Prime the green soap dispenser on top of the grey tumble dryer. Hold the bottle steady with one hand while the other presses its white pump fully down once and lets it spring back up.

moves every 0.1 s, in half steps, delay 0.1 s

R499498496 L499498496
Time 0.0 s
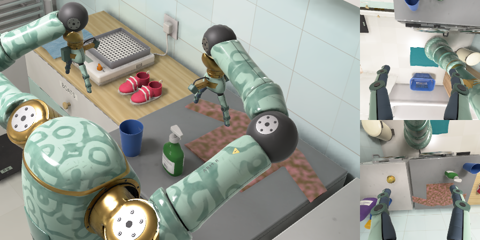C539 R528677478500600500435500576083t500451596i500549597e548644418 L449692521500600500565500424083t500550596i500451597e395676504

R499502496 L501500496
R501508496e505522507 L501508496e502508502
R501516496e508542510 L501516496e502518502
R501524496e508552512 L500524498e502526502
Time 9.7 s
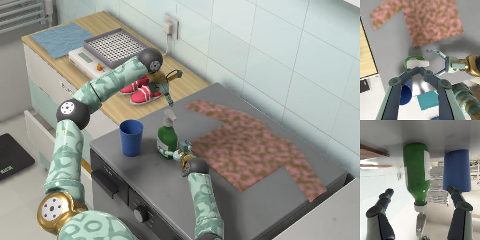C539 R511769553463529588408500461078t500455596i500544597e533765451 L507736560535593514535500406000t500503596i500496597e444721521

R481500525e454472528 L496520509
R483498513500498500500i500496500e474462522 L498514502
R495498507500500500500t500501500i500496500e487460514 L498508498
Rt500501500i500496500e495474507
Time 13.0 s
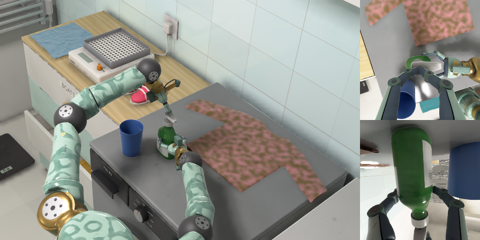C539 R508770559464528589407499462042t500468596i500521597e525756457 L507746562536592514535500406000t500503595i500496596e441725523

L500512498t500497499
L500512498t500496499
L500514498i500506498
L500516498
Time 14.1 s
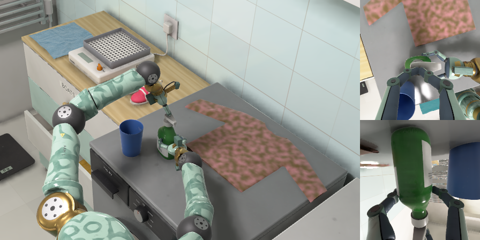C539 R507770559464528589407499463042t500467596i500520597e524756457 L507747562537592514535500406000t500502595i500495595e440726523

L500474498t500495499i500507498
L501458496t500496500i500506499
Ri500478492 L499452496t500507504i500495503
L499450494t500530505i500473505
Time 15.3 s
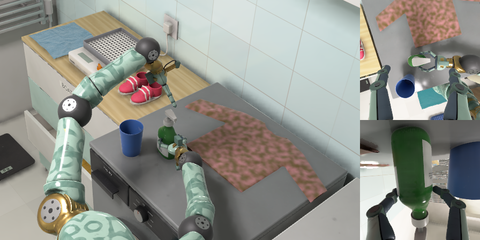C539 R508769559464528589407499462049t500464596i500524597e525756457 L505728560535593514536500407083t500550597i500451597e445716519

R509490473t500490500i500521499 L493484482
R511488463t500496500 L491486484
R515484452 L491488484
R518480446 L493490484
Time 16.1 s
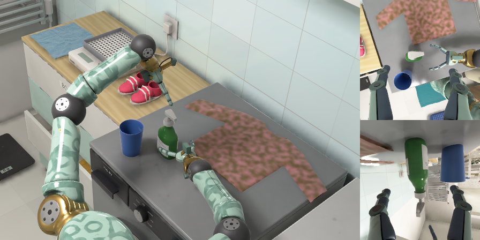C539 R514764544464528589407499462083t500450596i500549596e546742445 L503723555535592514536500407083t500549597i500451597e441714518

R505482474 Le504502503
R501488482
R500494490 L499498496
R497496493
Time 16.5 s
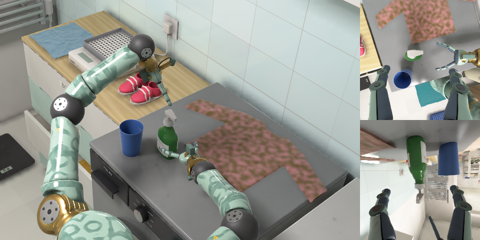C539 R516760539464528589407499463083t500450596i500549596e548732442 L502722554535593514535500406083t500549597i500451597e441714518

L499498496
hold
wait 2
R497498495
R496498497
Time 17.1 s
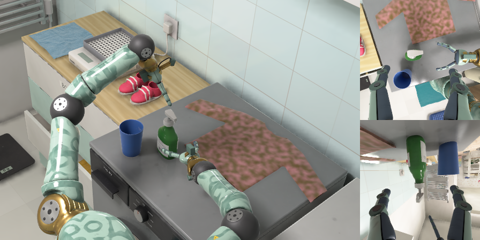C539 R516759539464528589407499462083t500450596i500549596e548731442 L502722554535593514535500406083t500549597i500451597e441714518

hold
hold
hold
hold
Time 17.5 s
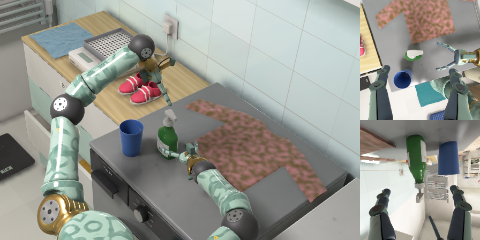C539 R516759540464528589407499462083t500450596i500549596e548732442 L502722554535593514535500407083t500549597i500451597e441714518

hold
hold
hold
hold
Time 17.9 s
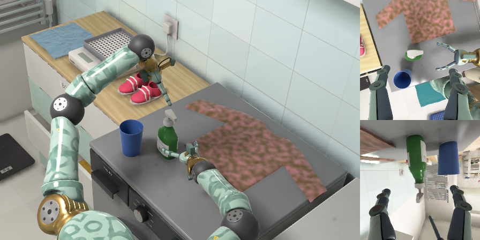C539 R516759540464528589407499462083t500450596i500549596e548732442 L502722554535593514535500407083t500549597i500451597e441714518

hold
hold
hold
hold
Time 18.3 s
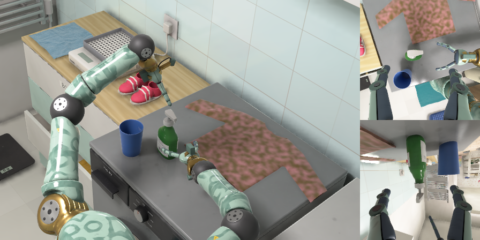C539 R516759540464528589407499462083t500450596i500549596e548732442 L502722554535593514535500407083t500549597i500451597e441714518

done
